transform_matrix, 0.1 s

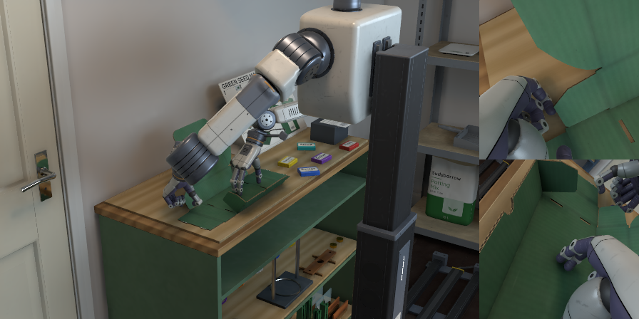R 391 -63 29, -2 -7 -100, 15 99 -7, 84, tips 15 -3 124, 23 97 125, 6 93 125, -10 40 66, -22 39 59. L 457 168 26, -28 -26 -92, -96 -2 29, 25, tips 16 -19 106, 16 -75 108, 6 -44 75, -10 -41 66, -21 -39 60. Base. Camera -678 1542 903, 53 -76 -38, -82 -57 0
right matrix: -0.989 0.146 -0.024 0.391 0.147 0.987 -0.070 -0.063 0.013 -0.073 -0.997 0.029; gripper: 0.084; thumb: 0.015 -0.003 0.124; index: 0.023 0.097 0.125; middle: 0.006 0.093 0.125; ring: -0.010 0.040 0.066; little: -0.022 0.039 0.059
left matrix: 0.090 -0.957 -0.275 0.457 -0.965 -0.015 -0.263 0.168 0.248 0.289 -0.925 0.026; gripper: 0.025; thumb: 0.016 -0.019 0.106; index: 0.016 -0.075 0.108; middle: 0.006 -0.044 0.075; ring: -0.010 -0.041 0.066; little: -0.021 -0.039 0.060
base: 0.000 0.000 0.000

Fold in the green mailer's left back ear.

right matrix: -0.988 0.145 -0.047 0.390 0.150 0.983 -0.106 -0.064 0.031 -0.112 -0.993 0.017; gripper: 0.096; index: 0.024 0.098 0.125; middle: 0.006 0.118 0.123; ring: -0.010 0.041 0.066; little: -0.021 0.039 0.059
left matrix: 0.095 -0.951 -0.293 0.455 -0.964 -0.015 -0.266 0.146 0.249 0.308 -0.918 0.032; gripper: 0.026; thumb: 0.016 -0.018 0.107; index: 0.017 -0.076 0.108; ring: -0.010 -0.040 0.065
